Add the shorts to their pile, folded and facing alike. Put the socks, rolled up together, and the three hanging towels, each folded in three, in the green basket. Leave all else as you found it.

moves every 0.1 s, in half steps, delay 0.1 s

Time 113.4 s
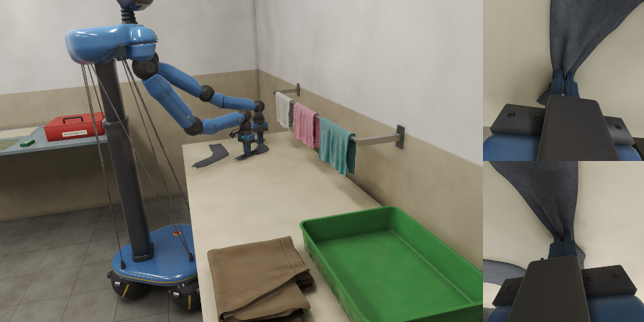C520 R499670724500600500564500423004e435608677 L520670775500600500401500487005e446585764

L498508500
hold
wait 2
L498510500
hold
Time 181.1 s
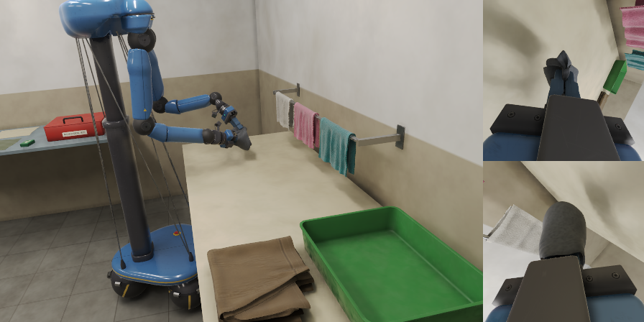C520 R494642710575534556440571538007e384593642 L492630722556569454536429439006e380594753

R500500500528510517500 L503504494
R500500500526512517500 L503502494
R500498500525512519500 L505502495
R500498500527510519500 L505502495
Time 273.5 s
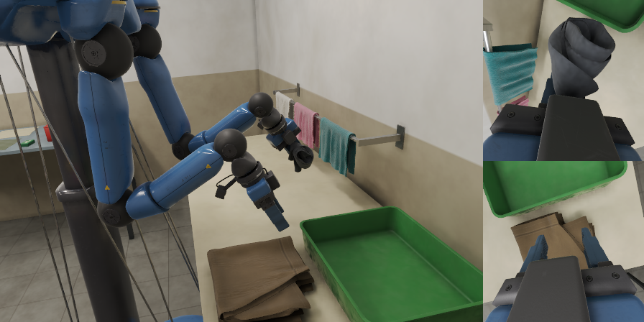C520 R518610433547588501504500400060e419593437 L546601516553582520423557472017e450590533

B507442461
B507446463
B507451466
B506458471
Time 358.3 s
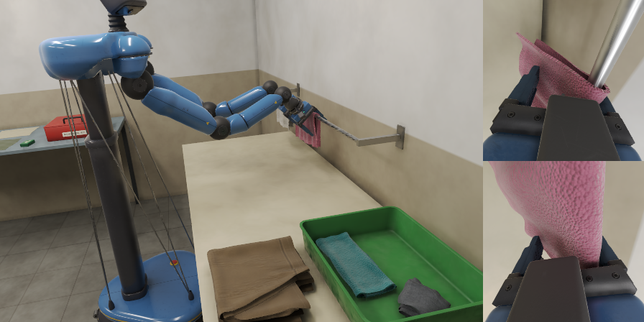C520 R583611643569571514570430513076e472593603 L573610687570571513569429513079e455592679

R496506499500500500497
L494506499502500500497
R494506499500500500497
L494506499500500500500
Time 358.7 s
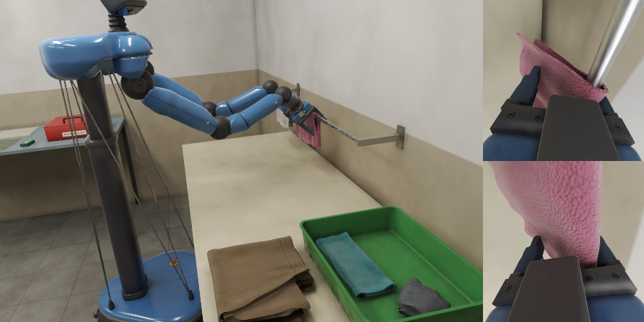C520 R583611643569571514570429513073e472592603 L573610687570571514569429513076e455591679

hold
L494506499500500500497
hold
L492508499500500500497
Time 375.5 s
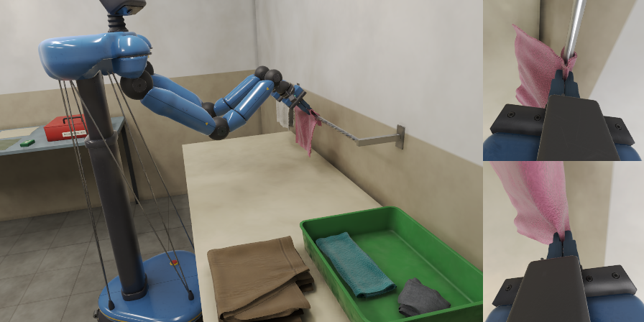C520 R573593641569571514570429513007e471593604 L564593685570571513569429513005e455592678

hold
hold
hold
R486488498500500498500 L488488498500500498500
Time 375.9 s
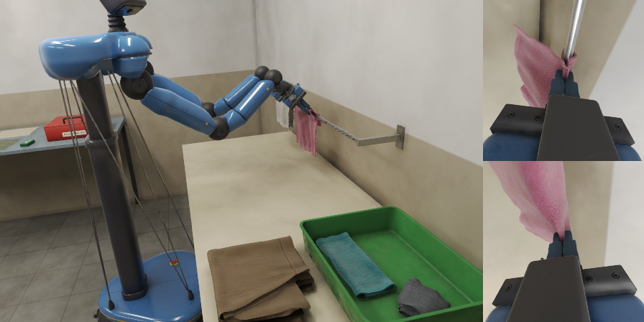C520 R573592641569571514570429513007e471593604 L564593685570571513569429513005e455592678

R471478493 L472476495501500496500
R463474490499500496500 L463474492503500496500
R461474489499502494500 L459474491503498494500
R459480489501502494490 L459478489
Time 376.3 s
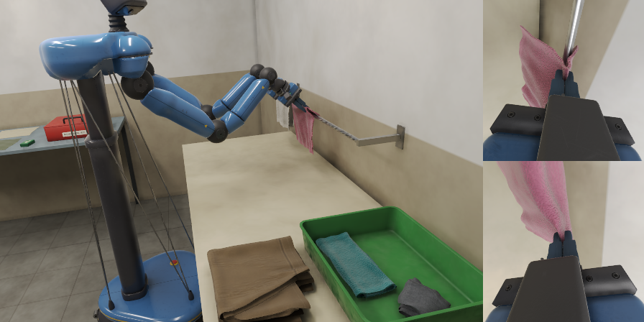C520 R566588639571569514567427513006e468597604 L557588684572568514567427513005e452596677

R462484487501500496500 L460484487501500496500
R460488485501498496500 L460488487501500494500
R458490485501498494500 L458490487501498492500
R456492484501500492500 L454492484501498492500
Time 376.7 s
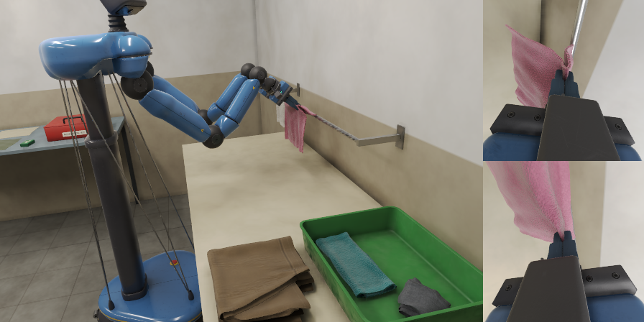C520 R557585636574566515564425513005e463603602 L548585681575565515563424513005e446602675

R454492482501500492500 L450492481501498492500
R456494482501498492500 L452494482501498492500
R460496483501498492500 L458496483501498494500
R464498486501498494500 L462498485501498494500
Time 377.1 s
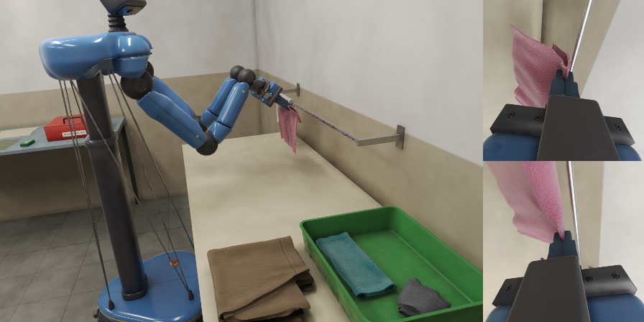C520 R547584633578561517560421512005e456609599 L538584677578560517559420513005e440608673

R468500486501498496500 L466500486
R470500487501500496500 L468500486501500496500
R470500487501500496500 L470500487501498496500
R471500489501498496500 L469502489501498496500
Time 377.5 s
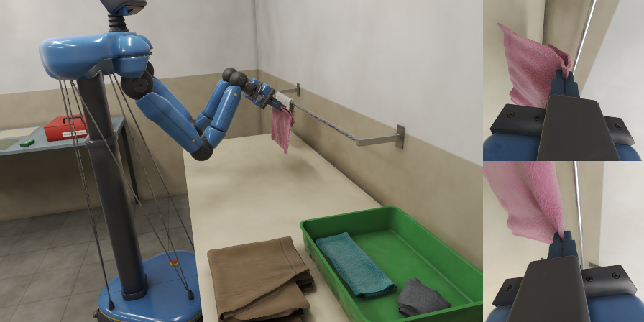C520 R540584630579559517557419512005e451613597 L531584674580558518556418513005e434612671

R473502489501498496500 L471502489
R478504488 L476504488503500496500
R481506491501500496500 L479504490
R489502494 L487502496500498498500
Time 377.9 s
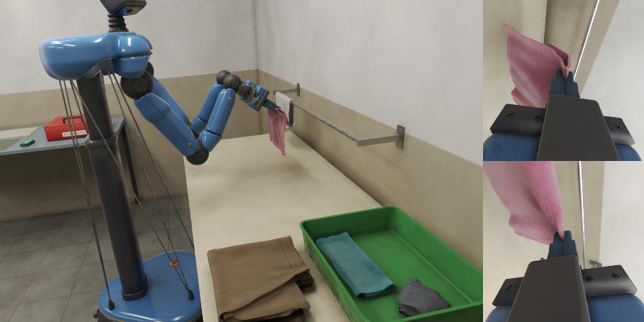C520 R535585627580557518555418512005e447616595 L525585672581556519555417512005e429615670

hold
hold
L502500500
hold
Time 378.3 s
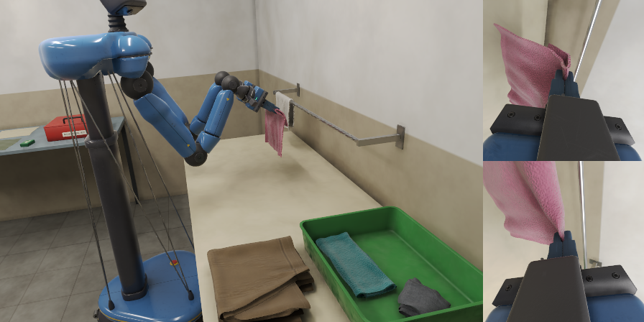C520 R535585627581556518555417512005e446617595 L525585672581556519554417513005e429615670

hold
hold
hold
hold
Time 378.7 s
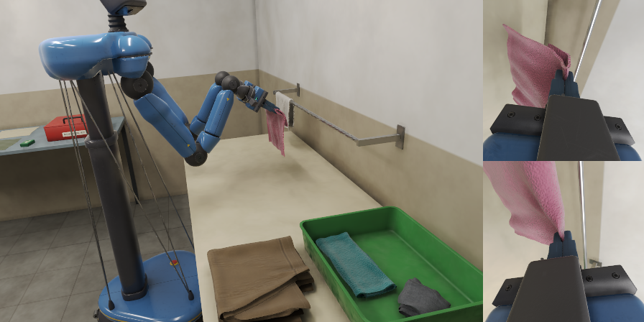C520 R535585627581556518555417512005e446617595 L525585672581556519554417513005e429615670

hold
hold
hold
hold
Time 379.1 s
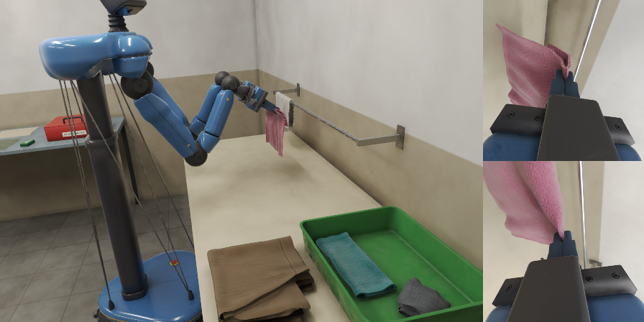C520 R535585627581556518555417512005e446617595 L525585672581556519554417513005e429615670

hold
hold
hold
hold
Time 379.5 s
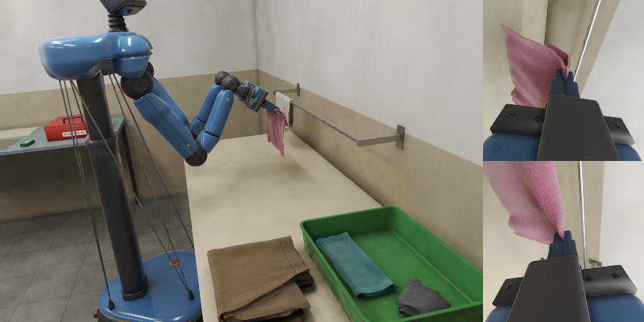C520 R535585627581556518555417512005e446617595 L525585672581556519554417513005e429615670

hold
hold
hold
hold
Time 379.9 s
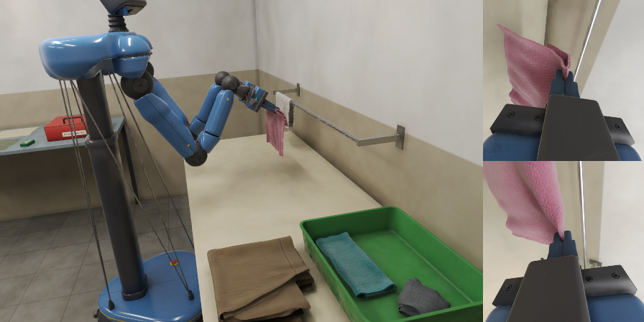C520 R535585627581556518555417512005e446617595 L525585672581556519554417513005e429615670

hold
hold
hold
hold
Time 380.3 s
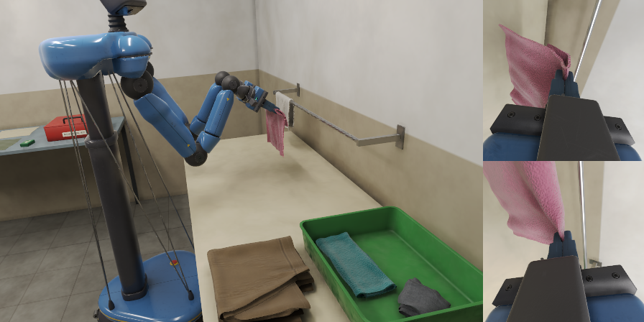C520 R535585627581556518555417512005e446617595 L525585672581556519554417513005e429615670

hold
hold
hold
hold
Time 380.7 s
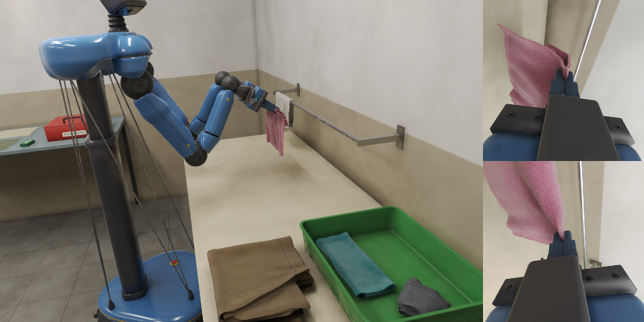C520 R535585627581556518555417512005e446617595 L525585672581556519554417513005e429615670

hold
hold
B500498500
B500494500
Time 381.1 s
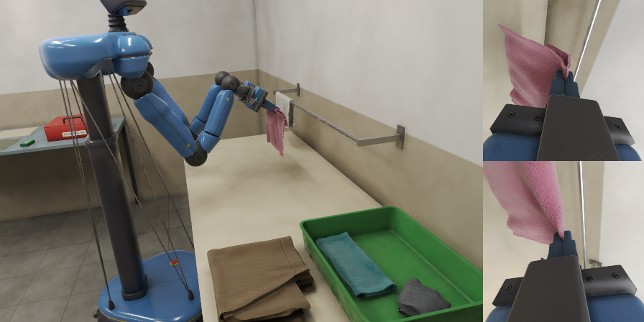C520 R535585627581556518555417512005e446617594 L525585672581556519554417513005e429615669

B500488500
B500482500
B500477500
B500472499
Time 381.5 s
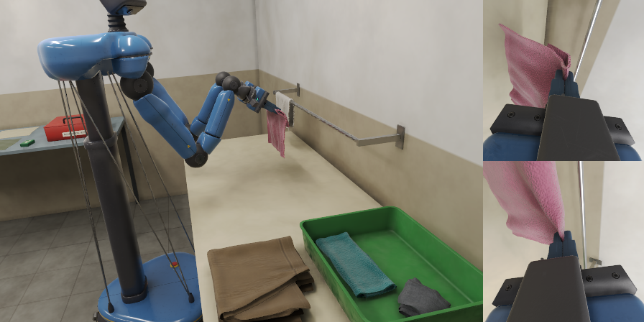C520 R536585620581556518555417512005e448617587 L526585665581556519554417513005e431615662

B500467499
B500463500
B500459500
B500455499
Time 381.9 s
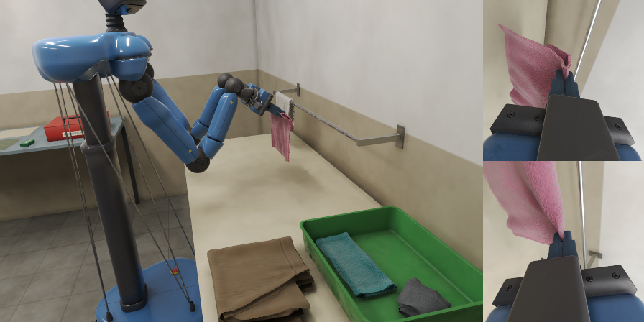C520 R540585604581556518555417512005e451617572 L530585649581556519554417513005e434615647

B500451499
B501447500
B501444500
R500500498 B500441499
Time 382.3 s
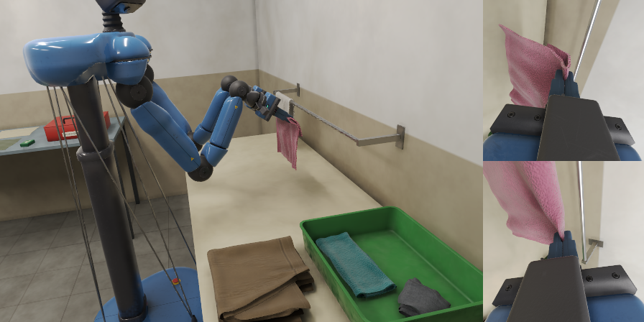C520 R545585581581556518555417512005e457617549 L535585626581556519554417513005e440615624

B500440499
L498498498500500498500 B500438499
B500436500
B500435500
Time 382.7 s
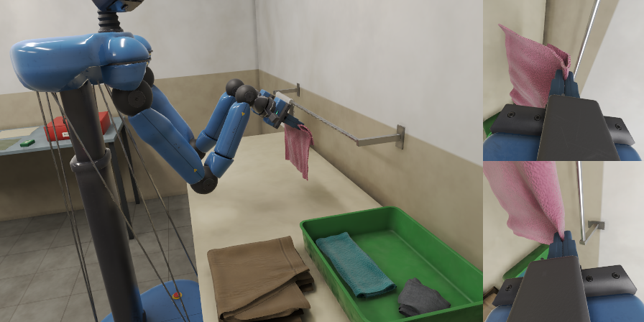C520 R551585554581556518555417512005e462617522 L541585599581555519554417512005e446615597

B501435499
B501434499
B500435499
B500436499
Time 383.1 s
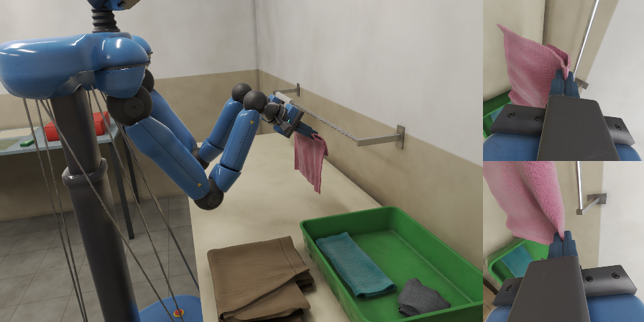C520 R558585525581556518555417512005e469617494 L548585570581556519554417512005e452615569

B500437499
B500439500
B500441500
B501443499
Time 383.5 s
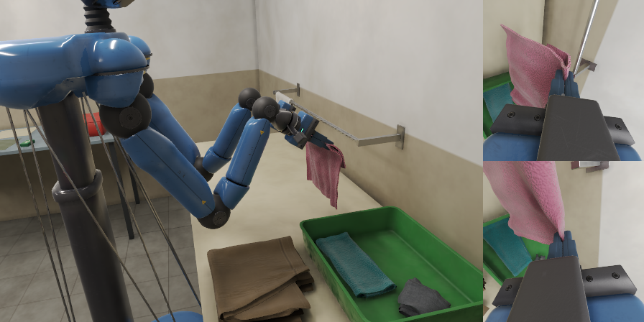C520 R564585498581556518555417512005e475617467 L554585543581555518554417512005e458615542

B501446499
B500449499
B500453500
B500457500
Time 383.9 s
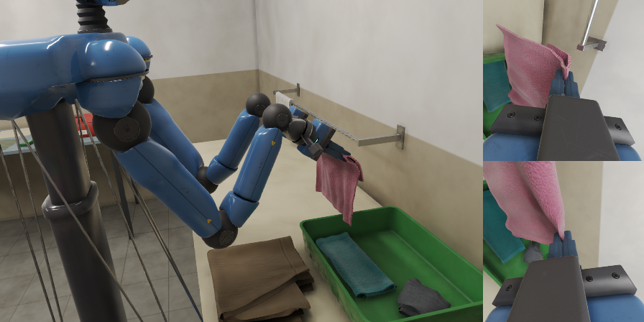C520 R569585475581556518555417512005e480617444 L559585520581556518554417512005e463615519

B500461500
B500465499
B500471499
B500476500
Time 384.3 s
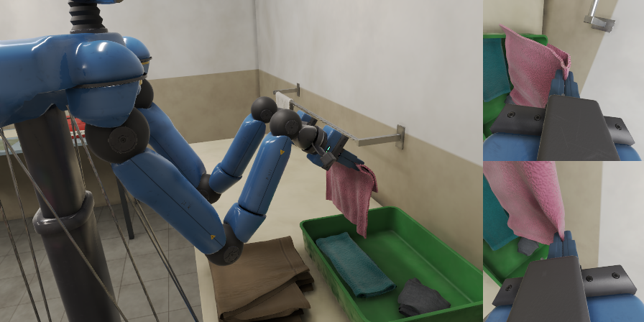C520 R572585460581556517555417511005e483617429 L563585505581555518554417512005e466615504

B500480500
B501485500
B500491500
hold
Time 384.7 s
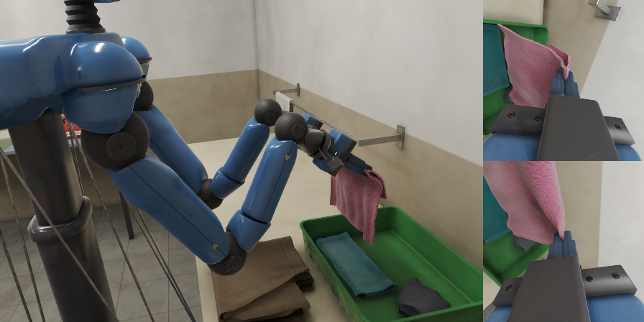C520 R574585453581556518555417511005e484617422 L564585498581555518554417512005e468615498

hold
hold
hold
hold
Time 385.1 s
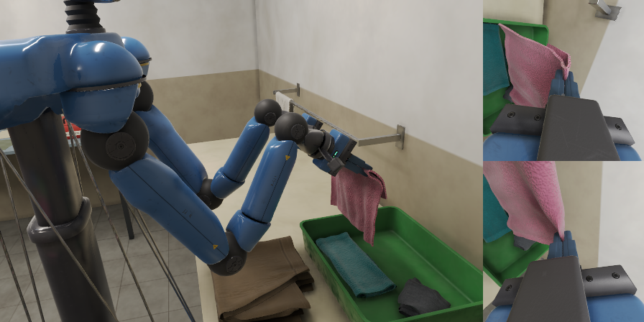C520 R573585454581556517555417512005e484617422 L564585499581555518554417512005e468615498

hold
hold
hold
hold
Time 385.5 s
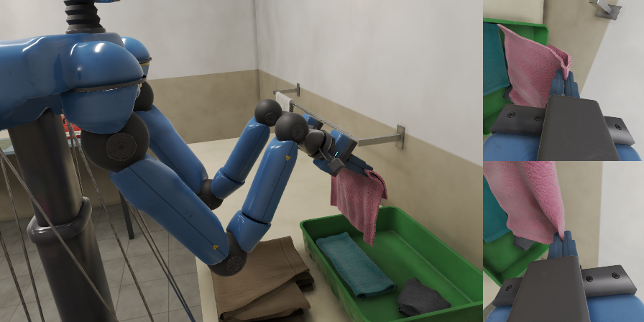C520 R573585453581556517555417512005e484617422 L564585498581555518554417512005e468615497

hold
hold
R507500493500500500500 L509500493500500500500
R514502488500502502500 L516502489500502502500
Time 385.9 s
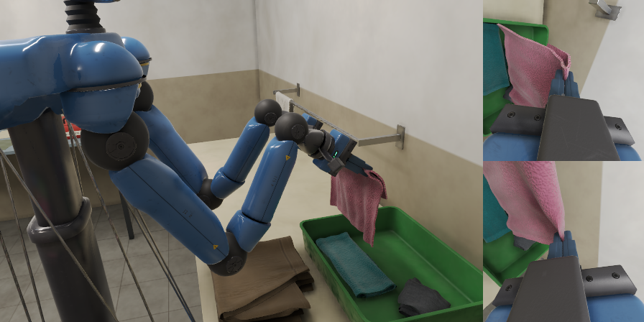C520 R574585453581556517555417512005e485616422 L565585498581556518554417512005e468615497

R519506487 L520506487499502504500
R520508489500500502500 L522508490
R519510493500500502500 L519508493500502502500
R517510495500502502500 L519508495500504502500
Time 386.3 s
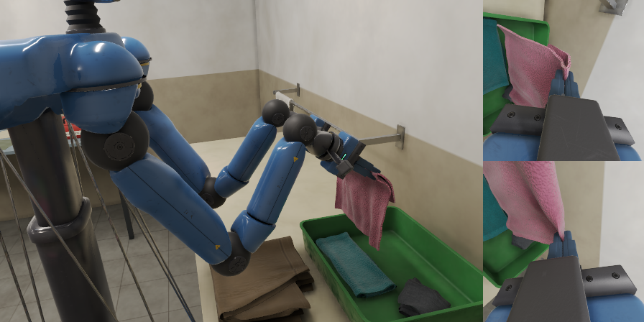C520 R578587451580558517557419511005e487616421 L569587496580558517557418512005e471613497

R519514497499502504500 L521514498499502504500
R520520499499500506500 L522520502499500506500
R524528504499500506500 L524528504497500508500
R525532506499500506500 L526534504497500508500
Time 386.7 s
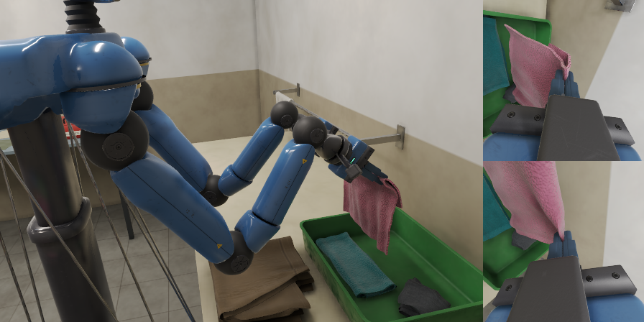C520 R583591451577561516560421512005e488615421 L574591496577562515560421512005e473612497

R521536506497500508500 L521536506499500506500
R517538505497500508500 L515538505499500506500
R510538504499500508500 L510538504499500508500
R504540501498500510500 L506538503498500510500
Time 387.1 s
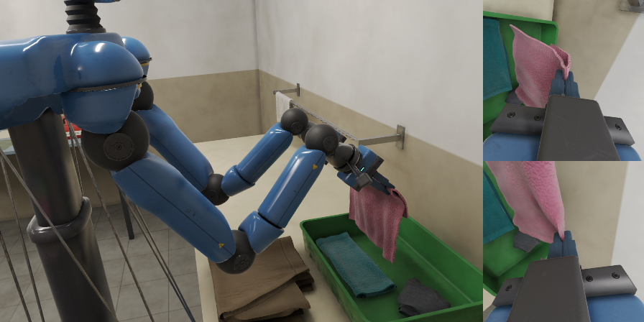C520 R587600452574566514565425513005e489614421 L578600497574566515565425513005e474612498

R502540500498500510500 L502540500498500510500
R502540500498500510500 L500540500498500510500
R500540500498500512500 L500540500498500512500
R498540500498500512500 L500540500498500512500
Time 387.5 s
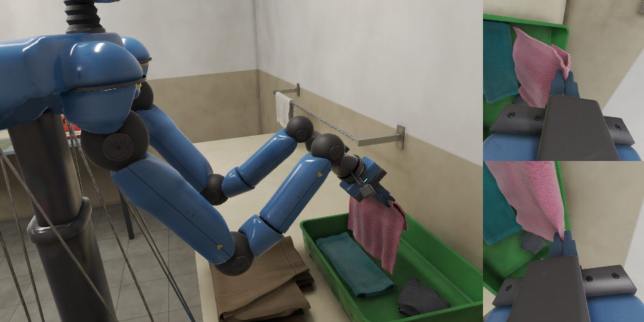C520 R588609452569572514570430514005e488615420 L579609497568572514570430514005e473612499

R494538499498500512500 L496538499498500510500
R488538498498500512500 L488538498496500510500
R478536496498500510500 L477536494496500511500
R469534493498500510500 L467534492498500512500
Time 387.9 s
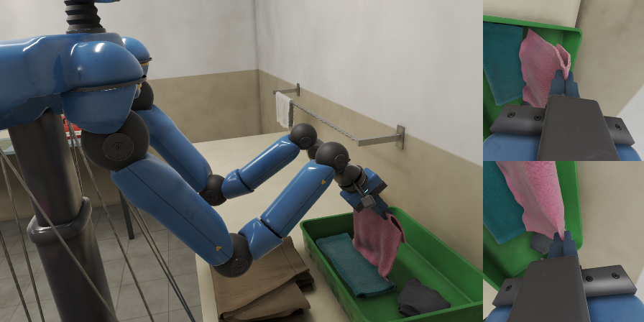C520 R585617452563577513575436515005e486616419 L576617497563577512575436515005e472613499

R459532491498500512500 L459532491498500510500
R455532492496500511500 L457532491498500510500
R457532492496500510500 L457532491498500512500
R461530491498500510500 L461530493498500512500
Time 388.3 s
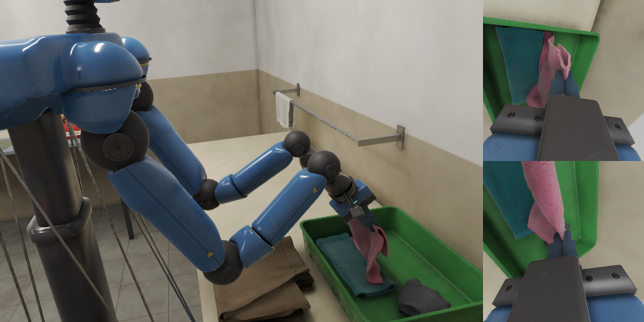C520 R576625450557582511580442516005e480620417 L567625495557582512580442516005e466617499

R465528492498500510500 L465528494498500510500
R467528492498500512500 L467528494498500510500
R468526495498500510500 L468526495498500510500
R470526495498500510500 L471526493498500510500
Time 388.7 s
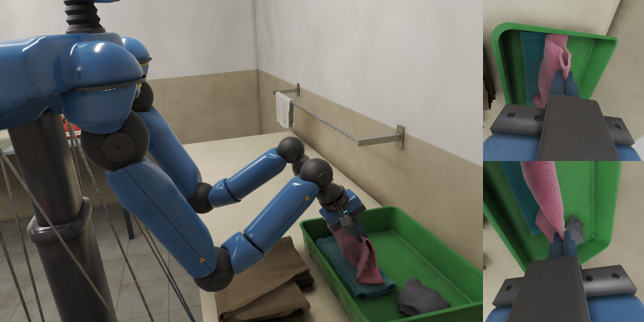C520 R569631448551586510584448516005e476622415 L560631493551585511584448517005e461619500

R470524495498500510500 L471524493496500510500
R469524493498500510500 L468524495496500510500
R469524493498500510500 L468524495498500510500
R472520495499500508500 L473520493498502510500
